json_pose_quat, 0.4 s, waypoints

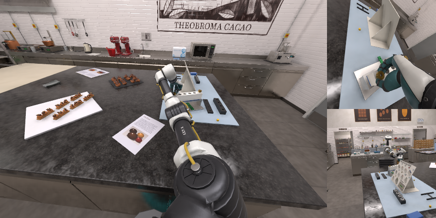R 383 -788 166, 1 0 -100, -14 -99 0, 20, tips 15 30 124, 24 65 125, 6 66 124, -10 41 57, -22 40 52. Base. Head -58 34. Camera 58 -81 563, 41 -70 -58, -85 -53 3
{"arm": {"position": [0.383, -0.788, 0.166], "rotation": [0.000, -0.997, 0.072, -0.005], "gripper": 0.020, "thumb": [0.015, 0.030, 0.124], "index": [0.024, 0.065, 0.125], "middle": [0.006, 0.066, 0.124], "ring": [-0.010, 0.041, 0.057], "little": [-0.022, 0.040, 0.052]}, "base": [0.000, 0.000, 0.000], "head": [-1.016, 0.599]}

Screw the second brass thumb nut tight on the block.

{"arm": {"position": [0.382, -0.788, 0.166], "rotation": [-0.001, -0.997, 0.082, -0.003], "gripper": 0.005, "thumb": [0.017, 0.046, 0.119], "index": [0.023, 0.058, 0.123], "middle": [0.006, 0.059, 0.122], "little": [-0.021, 0.041, 0.051]}}
